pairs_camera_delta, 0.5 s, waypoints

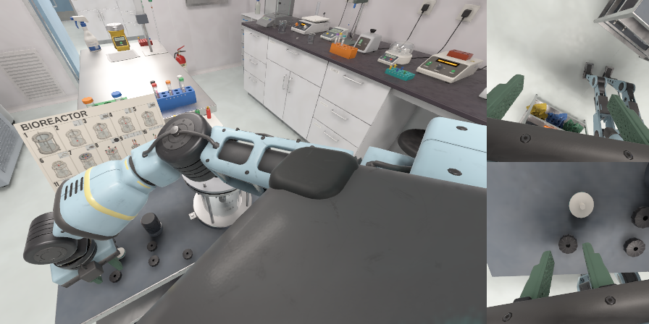R -350 284 517, 0 70 71, 77 -46 45, 39. L -442 336 -3, 0 70 71, 65 -54 53, 110. Base. Head -49 45. Camera 620, 0 -70 -71

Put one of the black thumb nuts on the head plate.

R: position x=+0 y=+25 z=+26 rotation rx=+0.0 ry=-0.3 rz=-0.3 | L: position x=+0 y=+0 z=+0 | base forward=+0 left=+0 turn_left=+0.0
